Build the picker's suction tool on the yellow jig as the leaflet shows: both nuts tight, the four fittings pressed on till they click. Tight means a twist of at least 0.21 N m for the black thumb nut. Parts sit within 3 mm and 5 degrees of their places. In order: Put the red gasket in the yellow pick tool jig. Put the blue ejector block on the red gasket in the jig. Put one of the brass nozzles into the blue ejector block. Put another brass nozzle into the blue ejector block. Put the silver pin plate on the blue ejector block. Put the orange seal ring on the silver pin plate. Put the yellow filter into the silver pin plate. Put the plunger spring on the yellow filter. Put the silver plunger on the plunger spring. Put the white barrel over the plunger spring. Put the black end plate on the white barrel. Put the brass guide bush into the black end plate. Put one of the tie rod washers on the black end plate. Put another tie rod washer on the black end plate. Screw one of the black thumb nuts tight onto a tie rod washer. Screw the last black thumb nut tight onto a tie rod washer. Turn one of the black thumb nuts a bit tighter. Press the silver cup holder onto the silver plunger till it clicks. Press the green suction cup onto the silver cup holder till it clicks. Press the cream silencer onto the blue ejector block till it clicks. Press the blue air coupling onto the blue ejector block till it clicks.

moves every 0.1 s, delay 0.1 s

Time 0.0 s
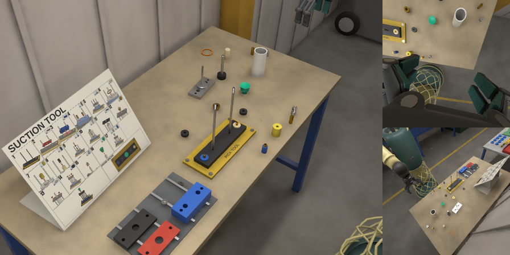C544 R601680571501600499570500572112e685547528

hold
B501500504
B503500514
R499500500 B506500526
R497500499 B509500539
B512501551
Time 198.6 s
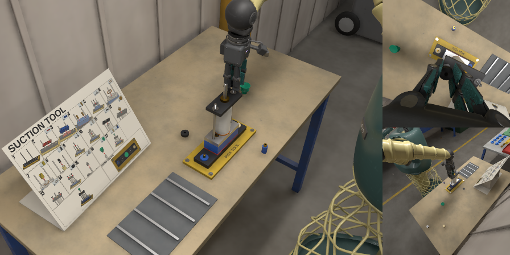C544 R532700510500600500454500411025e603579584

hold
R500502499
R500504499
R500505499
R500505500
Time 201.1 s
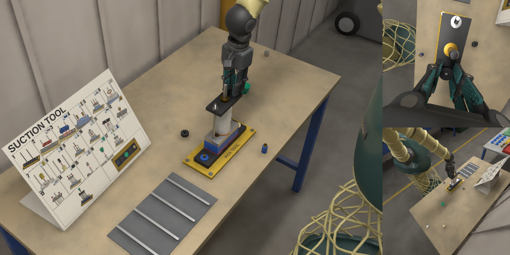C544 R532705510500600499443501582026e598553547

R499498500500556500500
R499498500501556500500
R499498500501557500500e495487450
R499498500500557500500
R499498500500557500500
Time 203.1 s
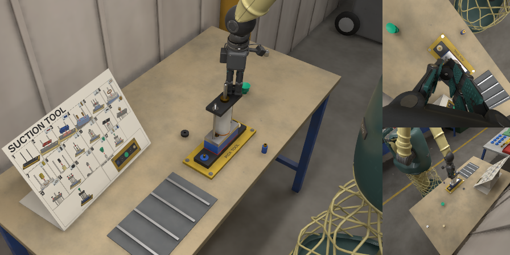C544 R533705509501600500479500402025e589548472

hold
hold
R500500500500500500500
hold
hold
hold
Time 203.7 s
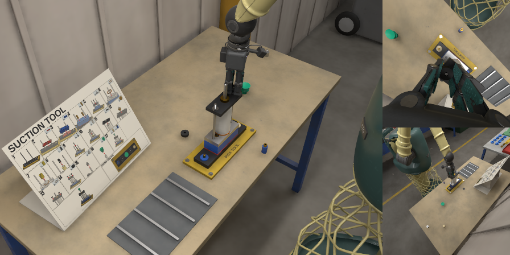C544 R532705509500600500477500403025e589548472

R500500500500500500500
hold
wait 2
R500500500500499500515
R500500500500499500508
hold
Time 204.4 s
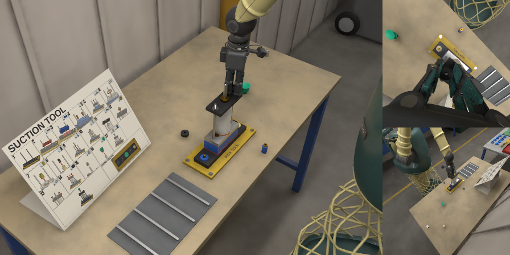C544 R532705510500600500477500403037e589548471

hold
R501500499500496500500
R501499499500476500500
R500498500500455500500
R500499500500446500500e508490546
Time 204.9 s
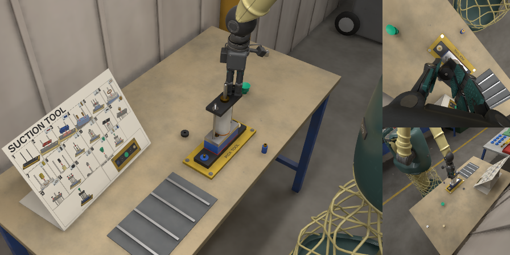C544 R533705509500600500502500400033e591546479

R500499500500445500500
R500499499500445500500
R500499499500445500500e505497543
R500500500501445500500e505499544
R500500500501446500500
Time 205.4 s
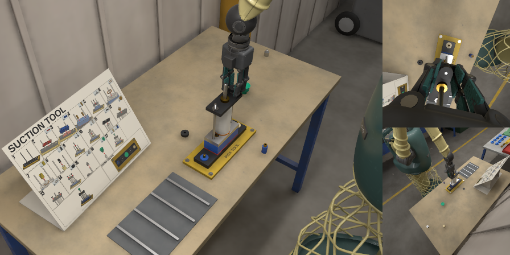C544 R532705509500600500588500453033e594543504

R501500499500446499500
R501499499500446499500
R500500500500446500500e505507546
R500500500500445500500
R500500500500445500500e505512549
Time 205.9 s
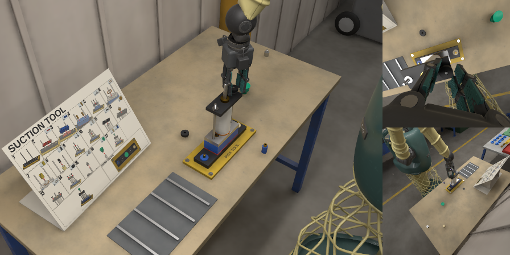C544 R533705509500600500585500552033e597546528

R500500500500446500500
R500500499500446500500e504518549
R500500499500445500500
R500500500500446500500e504524548
R501500499500446500500
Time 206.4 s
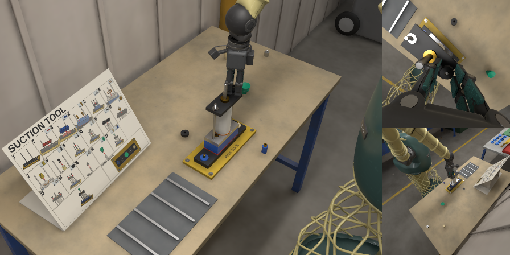C544 R532704509500600499498501600033e599557554

R501500499500445500500e502528545
R500500499500446500500
R500500500500446500500e501529538
R500500499500446500500
R501500499500445500500e501528530
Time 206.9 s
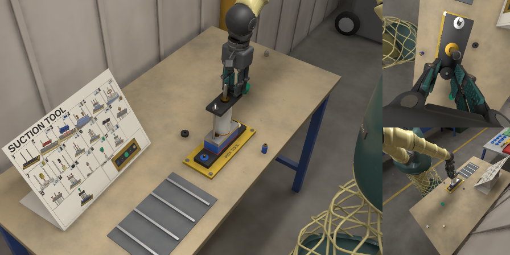C544 R532704509500600500413500549033e600572576

R500500499500445500500
R500500499500446500500e500525524
R500500499500447500500
R500500500500448500500
R500499499499448500500e501522518
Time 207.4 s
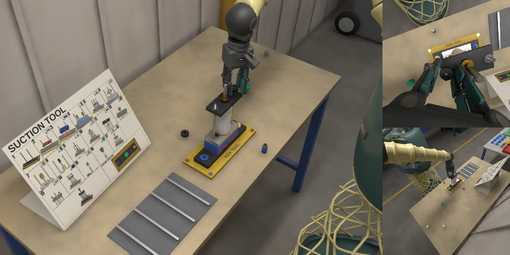C544 R532704509500600500413500451033e600585588

R500499499499447500500
R501500500500448500500e500520514
R501500500500463500500
R500500499500485500500
hold
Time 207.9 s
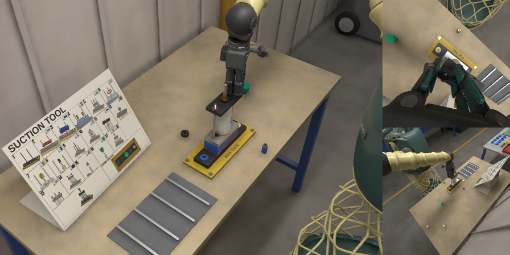C544 R533704510500600500478500403033e600593594

hold
R500500500500501500490
hold
hold
hold
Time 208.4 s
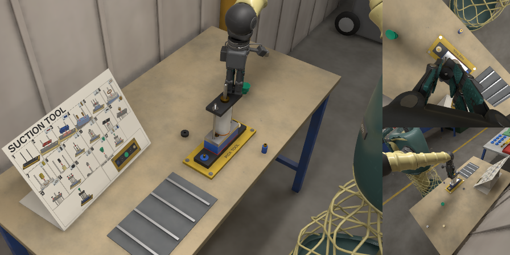C544 R532704510500600500478500403026e600593594

hold
R501500499500515500500
R501500499500537500500e500488492
R501500499500550500500
R501499499500554500500e501480486
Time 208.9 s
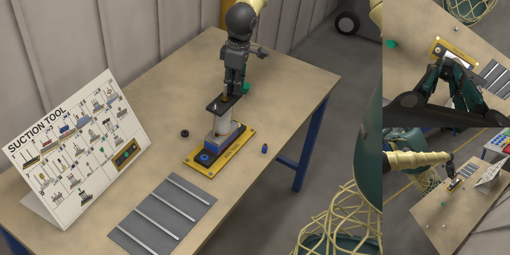C544 R532704510500600500445500417026e600588590

R501499499500553499500
R501499499500553499500e500478482
R502499499500554500500
R502499499500555500500e501475477
R502499499501555499500e499475475
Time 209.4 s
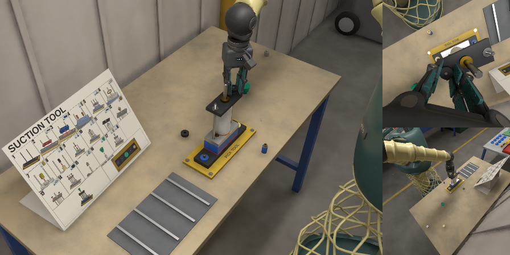C544 R532704510500600499400500501026e601576581

R501499499500556499500
R501499499500556500500e499471467
R502499499500557500500
R501499499500557499500e498471459
R501499499500555499500
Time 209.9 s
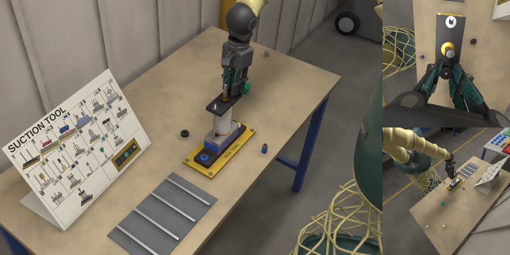C544 R532704510499600499451501587026e600562563

R501499499500556499500e497473454
R501498499501556499500
R501498499501555499500e497478451
R501498499500556500500
R501498499500556500500
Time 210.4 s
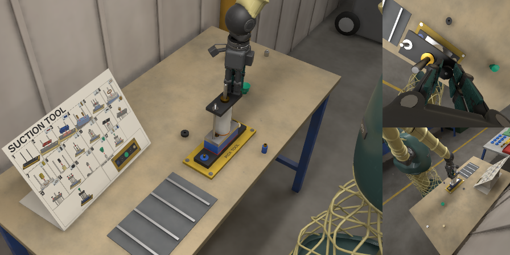C544 R532704510500600499551500586026e598549537

R501498499500556500500e496485450
R501498499501556500500
R500498500501556500500e496491452
R500498500500555500500
R500498500500556500500
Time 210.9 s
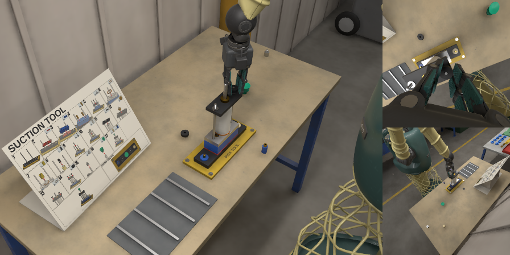C544 R532705509500600499600500498026e595544513

R500498500500555500500
R500498499500555500500e496499455
R500498500501555500500
R500498500501554499500e495503453
R500498500500555500500
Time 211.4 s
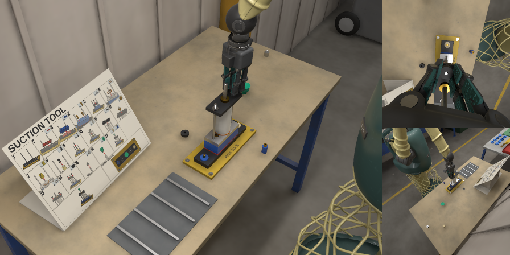C544 R532705509500600499548499412026e592544489

R500498500500555500500
R500498500500545500500
R500498499501522500500
R500498500501506500500
hold
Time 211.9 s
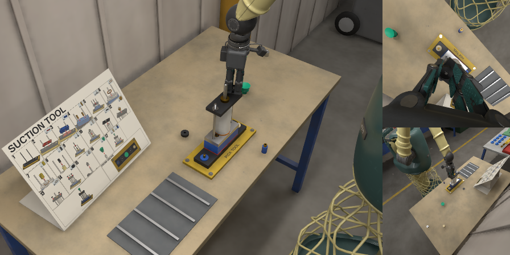C544 R533705509500600499477499403026e590547473

hold
R500498500500499500508
hold
hold
hold
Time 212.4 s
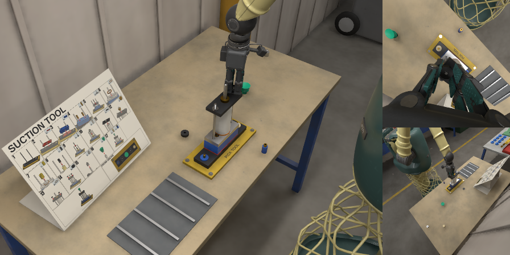C544 R533705509500600499478499403026e590547474

hold
hold
R500500499501489500500e501497510
R500500499501467500500
R501500500500451499500
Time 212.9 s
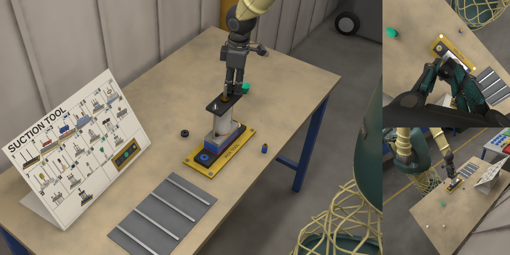C544 R532704509500600500491500400034e591545479

R501500501500446499500
R500500500500446500500e507495545
R500499499500446500500
R500499500500445500500
R500500500500445500500e506500544
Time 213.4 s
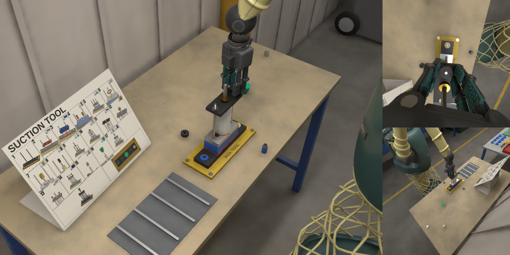C544 R532704509501600500581499441034e594543502

R500500500500445500500
R501500500500446500500e505504544
R501500499501445500500e505506546
R500500499501445500500
R500500500500446499500
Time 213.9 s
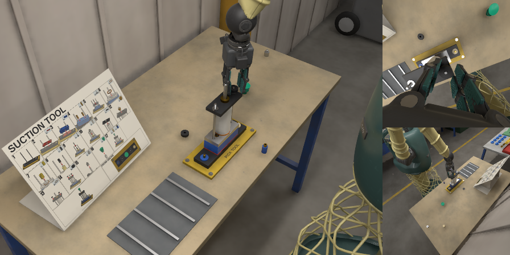C544 R533704509500600500591500541034e597546526

R500500500500446499500
R500500500500446500500e504517550
R500500499500445500500
R501500499500445500500
R500500499500446500500e504526547
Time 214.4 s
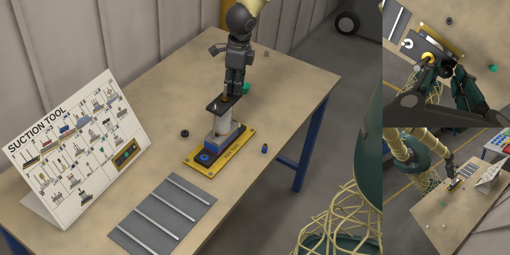C544 R532704509500600500510500599034e599555553

R500500499500446500500
R500500500500446500500e501529542
R501500499500445500500
R500500499500446500500e500529534
R500500499500445499500
